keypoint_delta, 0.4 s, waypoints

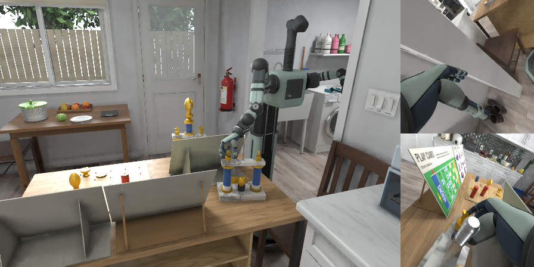R 132 516 1099, -1 88 -47, -100 -3 -4, 29, tips 13 11 105, 12 68 105, 5 36 61, -8 33 54. L 998 459 1749, 1 100 0, 21 0 98, 81, tips 13 10 103, 18 -89 104, 3 -90 105, -11 -90 102. Base. Camera 1507, 0 34 94, 100 -1 0

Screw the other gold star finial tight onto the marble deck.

R499465500525504513488504504t500486500i500514500m500500501r500500501 L500500500 B500500500
